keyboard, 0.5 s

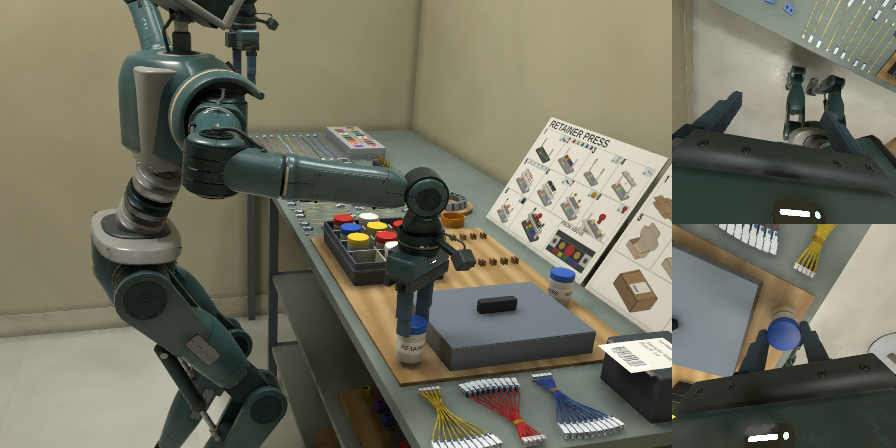R 137 487 921, 0 100 0, -61 0 -79, 43. L -226 242 1750, 0 100 0, 41 0 -91, 110. Base. Camera 566, 1 34 94, 100 -4 0

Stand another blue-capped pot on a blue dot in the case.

R> a16 r75 w92 x4
